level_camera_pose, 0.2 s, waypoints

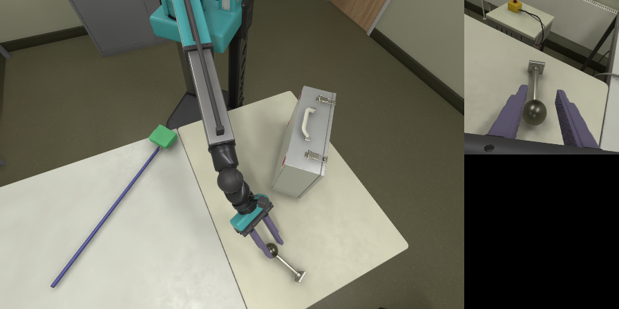R 144 725 56, 52 61 -60, -71 -8 -70, 44. Camera 825, 2 88 47, 100 -2 0
R536681264552561440429492430044

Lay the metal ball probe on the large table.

R545679258552562441432487427044
